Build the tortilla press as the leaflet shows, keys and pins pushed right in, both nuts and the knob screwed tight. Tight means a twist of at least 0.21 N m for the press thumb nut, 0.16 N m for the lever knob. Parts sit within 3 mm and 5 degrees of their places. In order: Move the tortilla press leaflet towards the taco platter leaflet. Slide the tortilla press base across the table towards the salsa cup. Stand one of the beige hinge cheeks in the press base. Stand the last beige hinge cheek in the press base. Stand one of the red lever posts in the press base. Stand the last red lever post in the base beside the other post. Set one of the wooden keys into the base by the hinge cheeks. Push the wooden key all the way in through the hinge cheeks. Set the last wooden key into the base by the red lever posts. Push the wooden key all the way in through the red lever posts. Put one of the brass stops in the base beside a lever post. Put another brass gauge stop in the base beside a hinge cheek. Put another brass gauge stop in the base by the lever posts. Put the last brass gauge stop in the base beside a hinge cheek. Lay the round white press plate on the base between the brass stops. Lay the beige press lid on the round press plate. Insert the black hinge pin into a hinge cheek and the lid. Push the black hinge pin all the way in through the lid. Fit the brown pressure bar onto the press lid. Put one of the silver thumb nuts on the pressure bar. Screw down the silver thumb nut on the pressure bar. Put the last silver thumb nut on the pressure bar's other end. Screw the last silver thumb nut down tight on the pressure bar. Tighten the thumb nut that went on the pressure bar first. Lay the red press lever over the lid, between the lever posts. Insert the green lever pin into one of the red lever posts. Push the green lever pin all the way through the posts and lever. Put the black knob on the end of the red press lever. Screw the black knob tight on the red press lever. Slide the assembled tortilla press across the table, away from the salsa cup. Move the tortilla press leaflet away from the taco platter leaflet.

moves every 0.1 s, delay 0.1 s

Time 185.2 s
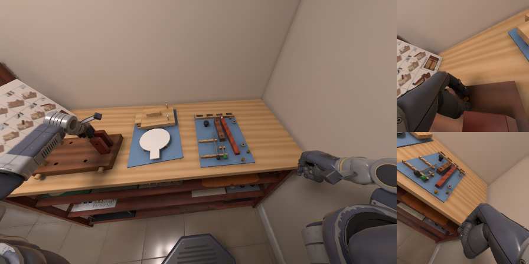C546 R594611307500600499489501599000t521544580i517548624m506544575r490540566l478538559e602620234 L366631361499600501559501420010t515468625i524443625m507443625r490460566l479461559e382580260

Li500501500m500505500
L500502499m500501499
Lt500493497i499504498m499502498l500500499
Lt501489496i498507498m499504497r500500497l500500498
Lt501487495i498509497m499506497l501500497
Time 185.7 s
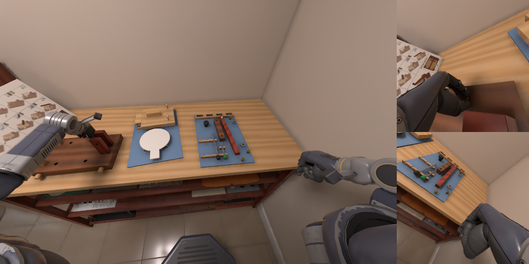C546 R594611307500600499489501599000t521544580i517548624m506544575r490540566l478538559e602620235 L367631361499600501559501420005t515465625i524445626m506446625r490460565l479461559e382580260

Lr500500497
Lm500505498r500500497l501500497
Lr500500497
Lr500500497l500500498
L500501499r500500497l500500498
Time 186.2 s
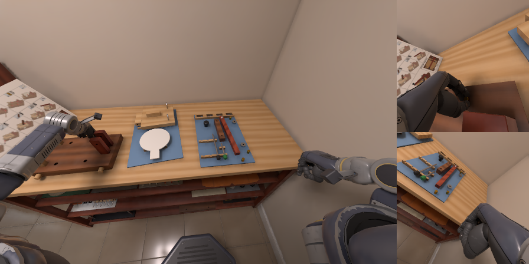C546 R594611307500600499489501599000t521544580i517548624m506544575r490540566l478538559e602620234 L366631361499600501559501420004t515465624i524445626m506446625r490460561l479461555e382580260

L500497499
L500493499r500499497l500499498
hold
L501497499t500498500i500501500m500501500
Lr500498499l500499499
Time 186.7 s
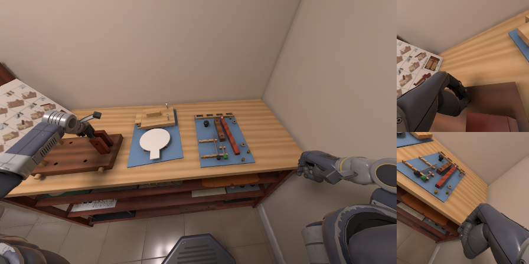C546 R594611307500600499489501599000t521544580i517548624m506544575r490540566l478538559e602620234 L367629361499600501559501420000t515458622i523449624m506449624r490459557l479460552e382580259

Lt500503502i500500501m500500501r500501509l500501507
L500499499t500500502i500501501m500501501
Lt500498501
Lt500499500m501500500
Lt500499499i500502499m500501499
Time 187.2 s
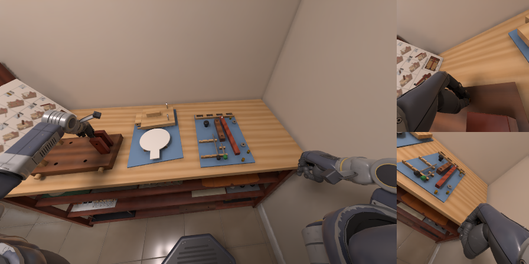C546 R594611307500600499489501599000t521544580i517548624m506544575r490540566l478538559e602620234 L367629360499600501559501420000t515459625i524449626m506449625r490460566l478461559e382580259

Lt500503500i500495501m500496500
Lt500508500i500493500m500490501
Lt500511500i500489500m500487501
Li500489500m500490500
Li500492500
hold
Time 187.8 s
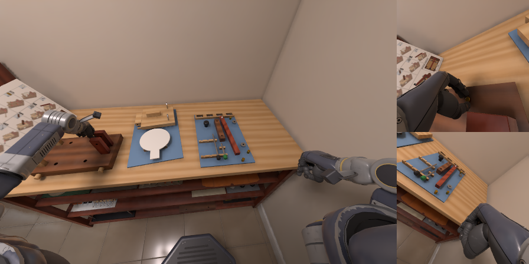C546 R594611307500600499489501599000t521544580i517548624m506544575r490540566l478538559e602620234 L367629361499600501559501420018t515470624i524437626m506436625r490460566l478461559e382580259

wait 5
L501499499
hold
hold
L501487499
L501474499500501500500
L500461499500504500500
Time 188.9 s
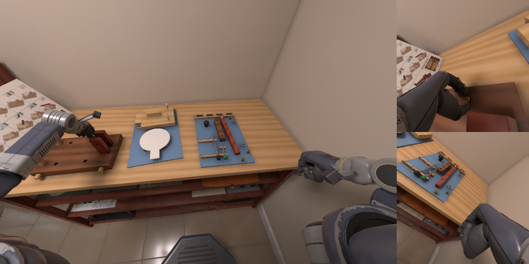C546 R594611307500600499489501599000t521544580i517548624m506544575r490540566l478538559e602620234 L367625361499600501559501419021t515471624i524435626m506435625r490460566l478461559e382577259

L502453499500508500500e496477500
L515450498500511500500e496475499
L530454497500513500500e498480501
L547472496500514500500e499490500
L559489495500513500500e500497501
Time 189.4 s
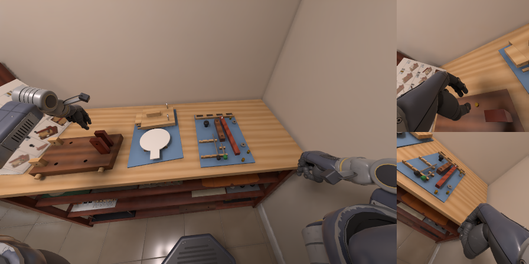C546 R594612307500600499489501599000t521544580i517548624m506544575r490540566l478538559e602620234 L373604360499600501546502411021t515471624i524435626m506435625r490460566l478461559e380569259

L563499494499512500500e502500506
L564499495499511499500e504499511
L564500495500511499500e506500515
L563500495500511500500e507502516
L563499495500512500500e509499520
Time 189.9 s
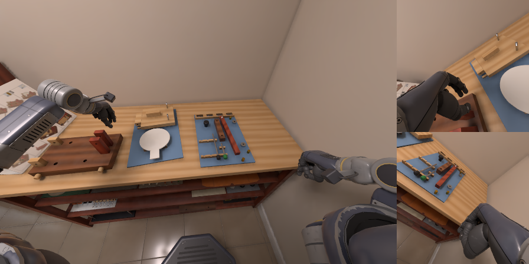C546 R594611307500600499489501599000t521544580i517548624m506544575r490540566l478538559e602619234 L410601358499600501522501403021t515471624i524435626m506435625r490460566l478461559e382567264

L563499495500512499500e511498522
L563500494499511499500e515498527
L563499494500511500500e517498528
L563500495500512500500e519496529
L562499495500512500500
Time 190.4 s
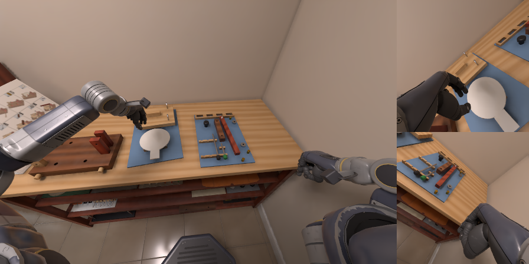C546 R594612307500600499489501599000t521544580i517548624m506544575r490540566l478538559e602620234 L442601357499600501503501400021t515471624i524435626m506435625r490460566l478461559e388566275

L563499494500511500500
L563499494500511499500e530497531
L563500495500511499500e533495530
L562499495500511500500e536495529
L562499495500512500500e540497527
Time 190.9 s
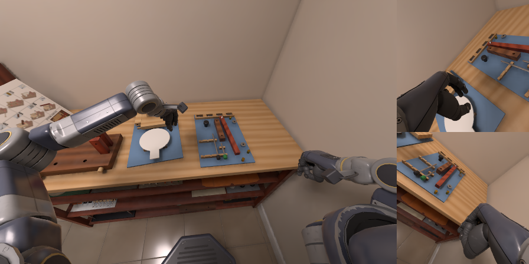C546 R594611307500600499489501599000t521544580i517548624m506544575r490540566l478538559e602620234 L480601355499600501479501402021t515471624i524435626m506435625r490460566l478461559e407563296

L562499494500512499500e541498524
L562500494500511499500e543499521
L562500494500511500500e547499519
L562499495500511500500e550499516
L562499495501511499500e549499511
